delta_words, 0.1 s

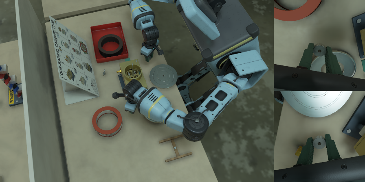R 65 1168 851, 0 100 0, -59 0 -81, 26. L -25 1154 518, 0 100 -1, 34 1 94, 26. Base. Camera 1236, -1 88 48, 100 1 0

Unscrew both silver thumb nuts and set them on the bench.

R right 15 down 19 away 11 cw 22 close 13 L right 4 down 17 near 21 cw 22 close 13 B500500500
